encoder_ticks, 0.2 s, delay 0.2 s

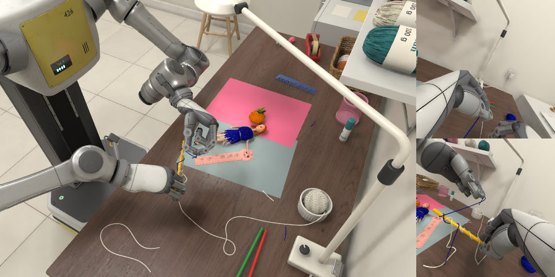R joints 44 71 -63 127 18 -39 82, 620 -187 128, 24 34 -91, 92 23 33, 3, tips 17 41 134, 25 60 135, 7 61 135, -11 56 132. L joints 49 18 -52 113 5 -72 122, 653 -124 219, 29 -81 -50, -94 -34 0, 0, tips 19 -46 121, 20 -56 122, 7 -48 68, -11 -47 60. Torso joints 625. Camera 904 -530 833, -31 58 -76, 88 48 0
2548,2854,1335,3489,2257,1599,2984,3,17,41,134,25,60,135,7,61,135,-11,56,132,2606,2257,1457,3329,2104,1229,3436,0,19,-46,121,20,-56,122,7,-48,68,-11,-47,60,625

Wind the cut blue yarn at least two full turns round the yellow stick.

2548,2855,1335,3489,2257,1599,2985,0,12,55,129,24,52,132,6,55,132,-11,56,132,2536,2288,1460,3262,2075,1361,3416,0,21,-70,109,25,-34,108,7,-48,69,-11,-46,61,625
